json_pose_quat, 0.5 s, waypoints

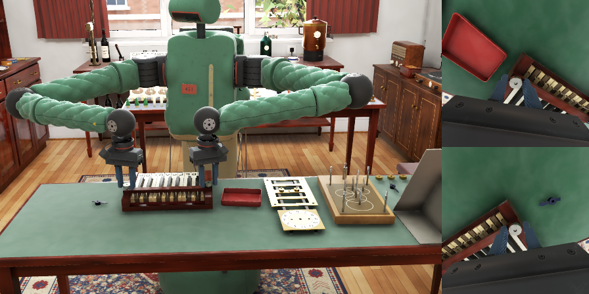R 712 -163 876, 0 0 -100, -19 -98 0, 32. L 676 100 875, 0 -1 -100, 46 -89 0, 32. Base. Camera 2027 286 1490, -93 -10 -34, -10 99 -1
{"right": {"position": [0.712, -0.163, 0.876], "rotation": [0.001, 0.995, -0.096, -0.001], "gripper": 0.032}, "left": {"position": [0.676, 0.100, 0.875], "rotation": [0.002, 0.972, 0.236, -0.001], "gripper": 0.032}, "base": [0.000, 0.000, 0.000]}

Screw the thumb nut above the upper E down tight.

{"right": {"position": [0.712, -0.164, 0.875], "rotation": [-0.002, 0.916, 0.402, 0.000]}, "left": {"rotation": [0.002, 0.736, 0.677, -0.001]}}
